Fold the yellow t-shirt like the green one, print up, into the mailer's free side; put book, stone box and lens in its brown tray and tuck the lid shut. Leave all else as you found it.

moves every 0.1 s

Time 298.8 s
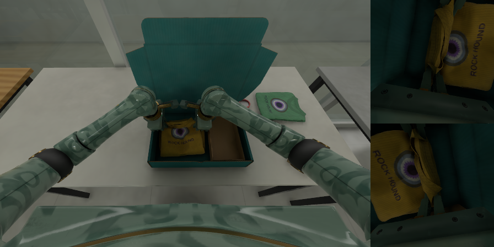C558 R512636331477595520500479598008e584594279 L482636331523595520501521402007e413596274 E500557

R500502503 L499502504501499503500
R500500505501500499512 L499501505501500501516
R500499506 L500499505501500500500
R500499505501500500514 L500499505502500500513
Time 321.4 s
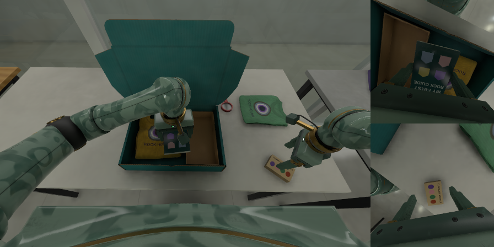C558 R587622289492599507560500580083e640543236 L496618306500600500401500490089e428583291 E500557

R515508488500504500500 L545502498500507499500e540495509
R516508488500505500500 L545502498500507499500e541498504
R514507489500504500500 L542502497500506499500
R508504493500502500500 L526501498501504499500
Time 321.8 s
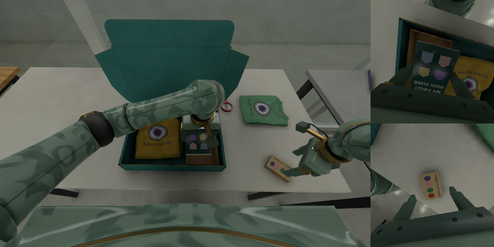C558 R594625284492599507565500576083e640535232 L516619305499600499400499500089e446582294 E500557

R503500497500501500503
hold
R499499500
hold
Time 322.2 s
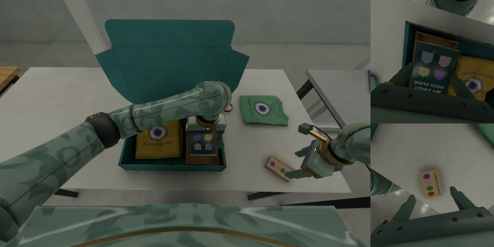C558 R595626283492599507566500575086e640534232 L518619305500600500400500502089e448582293 E500557

R500500500
hold
hold
L500506500
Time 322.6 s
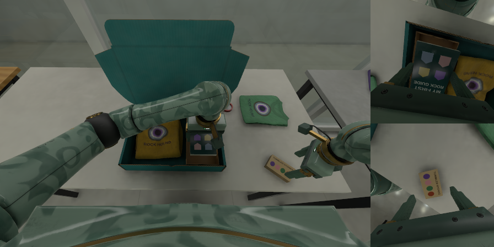C558 R594626283492599507566500575086e640535232 L518619305500600500400500502089e448582293 E500557

L501512500
L501514499
L501514500
L501515500500500501500
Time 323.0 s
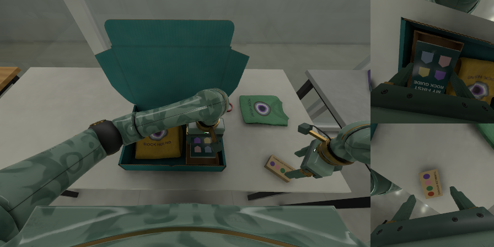C558 R594626283492599507566500575086e640535232 L519626305500600500400500501089e448587290 E500557

L501513500
L500508500
hold
hold
hold
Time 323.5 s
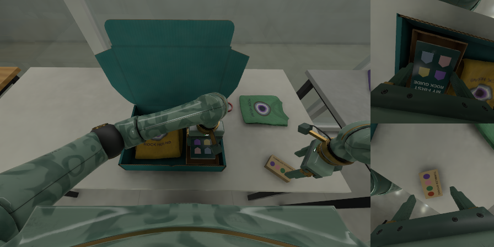C558 R594626283492599507566500575086e640535232 L519629305499600500400499502089e449588288 E500557

hold
L499501498
L499503496
L499504495500500499500e499506494
L500504496e499506494
